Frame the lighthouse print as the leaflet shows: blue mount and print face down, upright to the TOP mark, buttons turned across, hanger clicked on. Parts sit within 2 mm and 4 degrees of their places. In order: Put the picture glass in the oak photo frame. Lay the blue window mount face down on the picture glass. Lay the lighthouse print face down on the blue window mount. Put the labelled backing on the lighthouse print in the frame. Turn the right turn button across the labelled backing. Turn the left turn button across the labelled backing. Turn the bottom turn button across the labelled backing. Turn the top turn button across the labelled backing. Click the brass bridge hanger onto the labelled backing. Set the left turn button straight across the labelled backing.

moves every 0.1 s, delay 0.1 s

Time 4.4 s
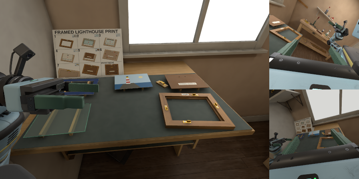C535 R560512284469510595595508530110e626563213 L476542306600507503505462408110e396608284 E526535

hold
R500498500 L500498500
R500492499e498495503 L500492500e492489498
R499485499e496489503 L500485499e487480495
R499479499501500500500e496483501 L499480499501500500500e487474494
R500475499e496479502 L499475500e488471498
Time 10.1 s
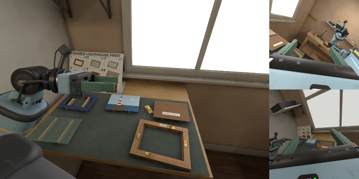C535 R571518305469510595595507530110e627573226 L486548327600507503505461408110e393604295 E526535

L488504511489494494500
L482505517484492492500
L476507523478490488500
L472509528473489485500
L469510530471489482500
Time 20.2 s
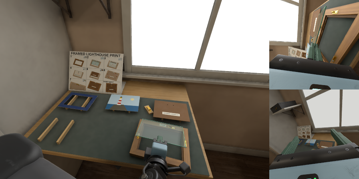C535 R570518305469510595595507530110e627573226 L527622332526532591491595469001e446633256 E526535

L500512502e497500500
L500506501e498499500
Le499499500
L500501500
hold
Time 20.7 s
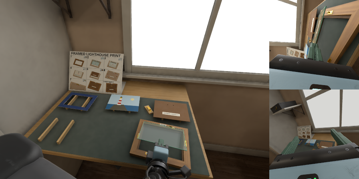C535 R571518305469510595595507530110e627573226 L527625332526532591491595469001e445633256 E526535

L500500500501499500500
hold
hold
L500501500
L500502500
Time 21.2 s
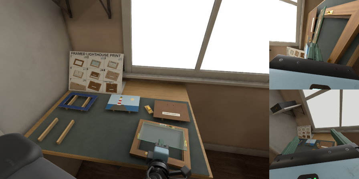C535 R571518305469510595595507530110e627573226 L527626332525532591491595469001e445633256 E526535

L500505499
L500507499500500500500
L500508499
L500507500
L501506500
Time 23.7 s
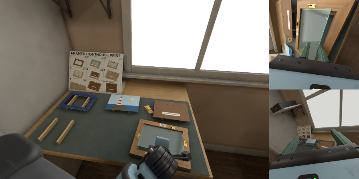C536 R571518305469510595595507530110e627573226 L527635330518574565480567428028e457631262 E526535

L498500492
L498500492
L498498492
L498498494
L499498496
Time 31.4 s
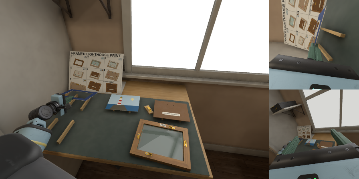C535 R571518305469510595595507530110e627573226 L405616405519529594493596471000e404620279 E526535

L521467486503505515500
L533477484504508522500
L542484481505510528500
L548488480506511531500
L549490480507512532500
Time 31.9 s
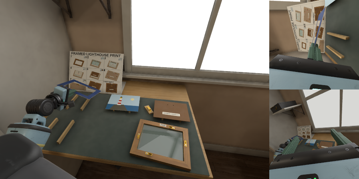C535 R571518305469510595595507530110e627573226 L423604395520530593449585483000e401620275 E526535

L549490480507512532500
L549491479507512532500e492495502
L549490479507511532500e492493507
L549490480507511532500e495492513
L549490480507512531500
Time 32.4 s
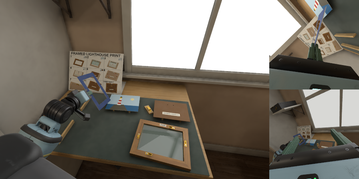C535 R571518305469510595595507530110e627573226 L447599385521530593411546505000e398618277 E526535

L548493478506512531500
L547495476507512531500
L546499475507511531500
L544504472507511530500
L543507470506511529500
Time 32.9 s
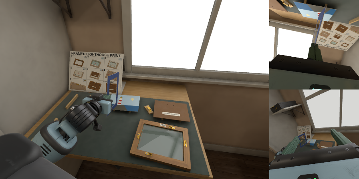C535 R571518305469510595595507530110e627573226 L475597370523531592406481529000e401615287 E526535

L543509468506511529500e517501516
L543510468507511529500e522502516
L542510468507511529500
L542510468507511528500
L543510467507512529500
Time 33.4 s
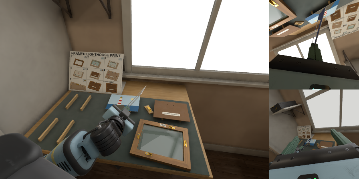C535 R571518305469510595595507530110e627573226 L498602352524531592438432539000e415617294 E526535

L543511467507511529500
L542511468507511529500e539503510
L541511469507511528500e539501509
L538512472506510526500e536501505
L533516475505509522500e530501501
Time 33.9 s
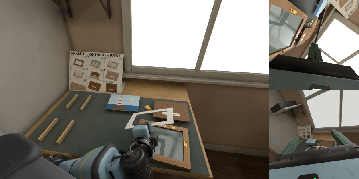C536 R571518305469510595595507530110e627573226 L520608335525532591490407535000e436619298 E526535

L523522483504507516500
L514527491503504510500
L507529497
L502528500500501501500
L500522501
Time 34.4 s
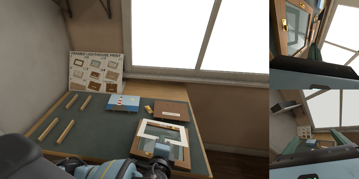C535 R571518305469510595595507530110e627573226 L527621330526532591508405531000e439621296 E526535

L500514501
L500506501
hold
hold
hold
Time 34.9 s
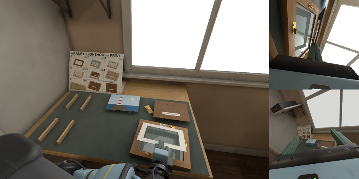C535 R571518305469510595595507530110e627573226 L527626331526532591509405531000e438622295 E526535

L500502500
L501504501
L502506501
L502507502
L501508502
L501507501
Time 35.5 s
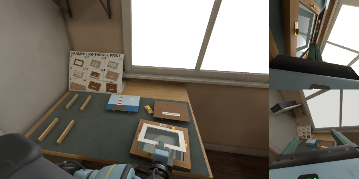C535 R571518305469510595595507530110e627573226 L528628332526532591509405531000e438622294 E526535

L501505501
L500503501499500500528
hold
L500501500500500500500
hold
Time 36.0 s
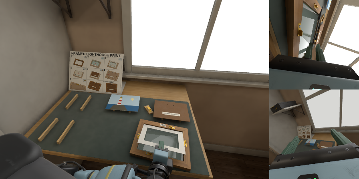C535 R571518305469510595595507530110e627573226 L528630332526533591508406532027e438622294 E526535

hold
L500500500498500500500e501498504
L500502500494500501500
L500503501489499503500
R500500500 L500504501485499505500
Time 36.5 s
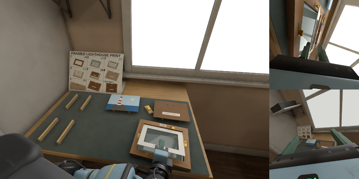C535 R571518305469510595595507530110e627573226 L528631332525541588510409540028e439622295 E526535

L500505500483500505500
L500506499482500505500
L500506500482500505500
L500505499483500505500
L499504496487500503500
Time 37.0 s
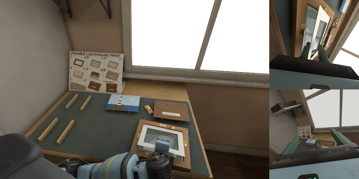C535 R571518305469510595595507530110e627573226 L528634332520567571518426565028e444621296 E526535

L498502494493500502500
L498501492497500501500
L498500491
L498500491
L498499492
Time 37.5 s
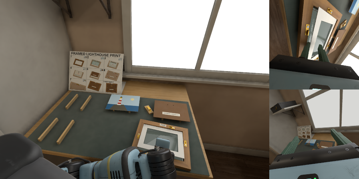C535 R571518305469510595595507530110e627573226 L527635328518574564519433572028e445622295 E526535

L498498493
L499498495
hold
L500499499
hold
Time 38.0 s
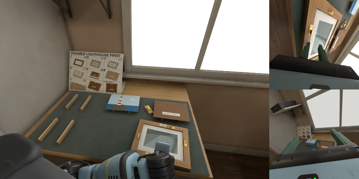C535 R571518305469510595595507530110e627573226 L526634325518574564519433572028e445622294 E526535

hold
L500496501502500500500
L500491503506500499500
L500482506511500498500
L500475508514500498540
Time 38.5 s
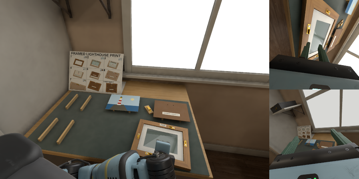C535 R571518305469510595595507530110e627573226 L526628327520566573518425563029e444621295 E526535

L496474513515500498540
L490477518514499498540e488491514
L481482527512498498540e479490515
L474488534509497498540e470490513
L468493539506497498532e464488512
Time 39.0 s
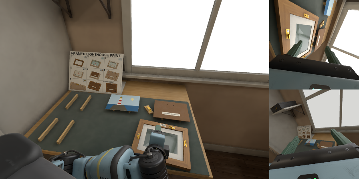C535 R571518305469510595595507530110e627573226 L517618341519548586513412546100e436617302 E526535

L466493540505497498500
L464494541505497499500
L464495541505497499500
L465495541505497498500
L465495541505497498500
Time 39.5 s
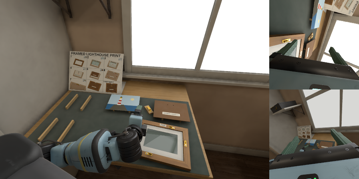C535 R571518305469510595595507530110e627573226 L498615363515539591508408538110e416609306 E526535

L465494540505497499500
L465494540505497499500e472480503
L468496538505497498500e476482503
L471499536504498498500
L479505530503499499500
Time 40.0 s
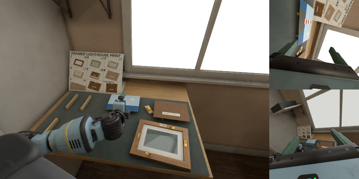C535 R571518305469510595595507530110e627573225 L482613382512531594504405531110e402600308 E526535

L487508523502499500500
L494514516501499500500
L499515511
L501513507
L501508504
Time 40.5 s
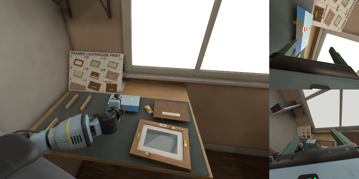C535 R571518305469510595595507530110e627573226 L479620391511529595503404529110e402600307 E526535

hold
hold
hold
L500503502
L500506504
L501511508
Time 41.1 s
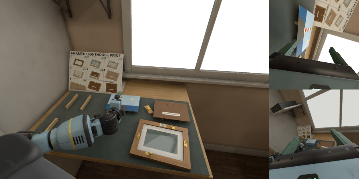C535 R571518305469510595595507530110e627573226 L479622393511529595503404529110e403601307 E526535

L501514511
L501512514
L501509515
L502505514
L502503512
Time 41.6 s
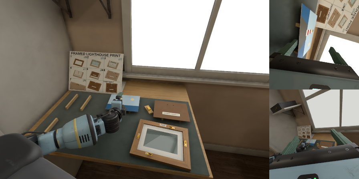C535 R571518305469510595595507530110e627573226 L480627400511529595503404529110e408603308 E526535

L501501510
L500501507
hold
hold
L500500500500500500460
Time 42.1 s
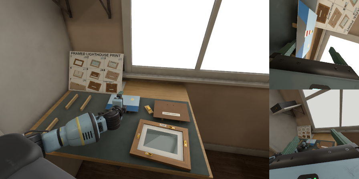C535 R571518305469510595595507530110e627573226 L480628403511529595503404529110e409603309 E526535

L500500500500500500460
L500500500500500500460
L500500500500500500460
L500500500500500500460
L500500500500500500460
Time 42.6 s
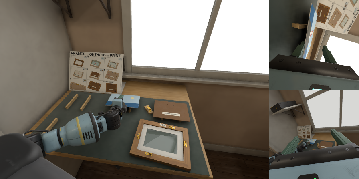C535 R571518305469510595595507530110e627573226 L480628403511529595503404529038e409603309 E526535

L500500500500500500460
L500500500500500500469
hold
hold
hold
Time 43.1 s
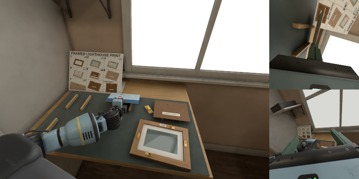C535 R571518305469510595595507530110e627573226 L480628403511529595503404529000e409603309 E526535

hold
L500493498
L500483496
L500470494501500501500
L500461491501501503500e489483507
L504462485501504510500
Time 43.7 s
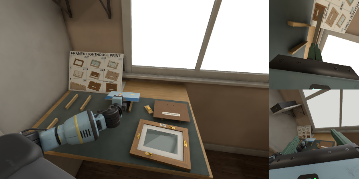C536 R571518305469510595595507530110e627573226 L480616400511529595505404528000e406598311 E526535

L509470481502507518500
L515481476503509527500
L519486473504511533500
L520490472504513535500
L520491472505513536500
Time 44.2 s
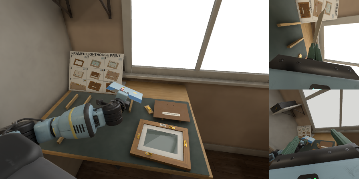C535 R571518305469510595595507530110e627573226 L487606388513530595550415520000e406592316 E526535

L520491471505513536500
L521491471505514536500
L521491471505514536500
L520492471506513536500
L520495471506514536500e519490513
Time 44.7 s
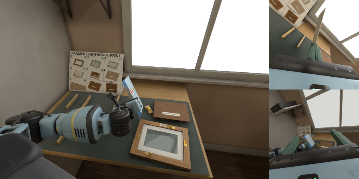C535 R571518305469510595595507530110e627573226 L499601371517530594596473492000e413587322 E526535

L521498471506514536500e521489513
L521501472507514536500
L520504471507514536500
L520509471506514536500
L521509471507514535500
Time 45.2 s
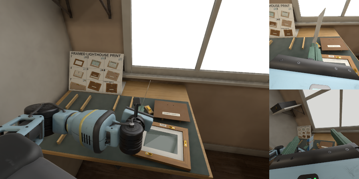C535 R571518305469510595595507530110e627573226 L510602355520531593586540468000e426583327 E526535

L521510471508514535500
L520510471508514536500
L520510471507514536500
L520510472507513535500
L519512473508513533500
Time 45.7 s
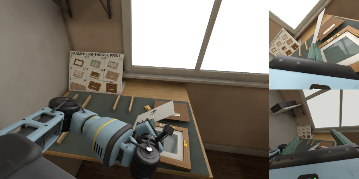C535 R571518305469510595595507530110e627573226 L520607340523532592538584461000e444580330 E526535

L517514476507512529500
L513519482505509522500
L509525489503506515500
L505529495502504508500
L502528500
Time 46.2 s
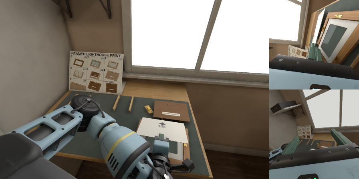C535 R571518305469510595595507530110e627573226 L527617330525532591493595468000e457581328 E526535

L500521502
L500513501
L500506500
L500502500
hold
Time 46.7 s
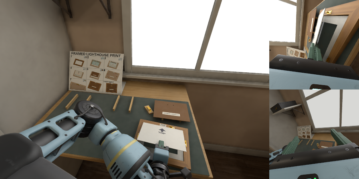C535 R571518305469510595595507530110e627573226 L527626331525532591492595469000e457584327 E526535

hold
L500501500
L501503501
L502506501
L502507501
L501507501
